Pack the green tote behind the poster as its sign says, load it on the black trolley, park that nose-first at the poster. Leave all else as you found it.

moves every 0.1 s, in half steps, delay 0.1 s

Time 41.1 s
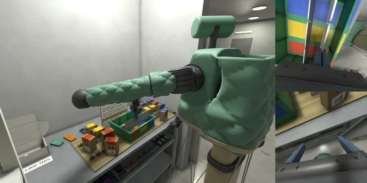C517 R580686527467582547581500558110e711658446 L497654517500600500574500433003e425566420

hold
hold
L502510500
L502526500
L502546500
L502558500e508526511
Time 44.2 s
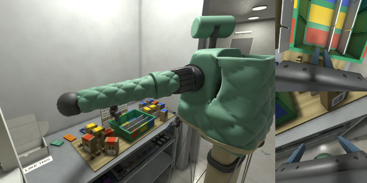C517 R580686527467582547581500558110e711658446 L453658509516597517574500433013e427559386

L391498488512500488500
L396498495512500488500
L399496517511500492500
L412496547
L426500573502500498500e485516579
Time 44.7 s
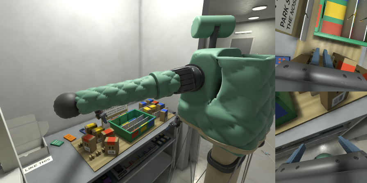C517 R580686527467582547581500558110e711657446 L423658511525593527573500432013e427558382

L443506583
L460514571
L481526539500500502500
L496522511
L502510500
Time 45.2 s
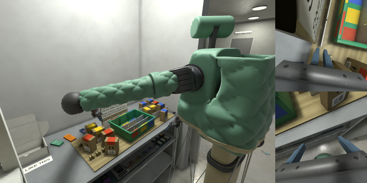C517 R580686527467582547581500558110e711657446 L414664525526593527573500432013e426563396

hold
hold
hold
hold
L507510505
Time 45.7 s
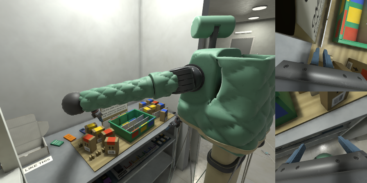C517 R580686527467582547581500558110e711657446 L414664525525593527574500432013e425563397

L509522507
L514534510
L514536512
L514536512e502516526
L511528508
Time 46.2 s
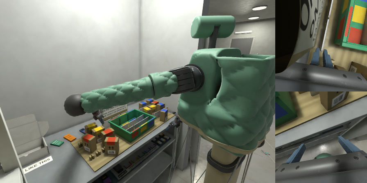C517 R580686527467582547581500558110e711657446 L416672527525593527574500432013e426566400

L509514507
L506504501
hold
L502494498500500502487
hold
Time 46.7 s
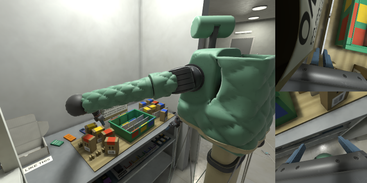C517 R580686527467582547581500558110e711657446 L417675528525593527574500432013e426568402

L502496500500500500500
hold
hold
hold
hold
L499494494
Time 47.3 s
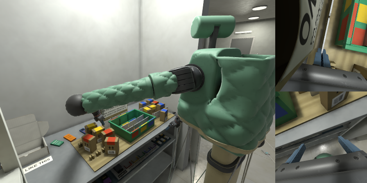C517 R580686527467582547581500558110e711657446 L417675528525593527574500432003e426568402

L496492486
L493490477
L491492469
L491494465
L489496467
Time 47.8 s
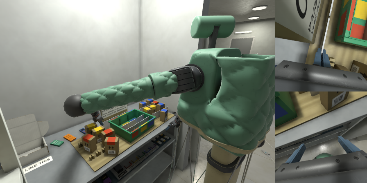C517 R580686527467582547581500558110e711657446 L415674523525593527573500432003e426567399

L492500475
L496502484
L499502492
L502498498
hold
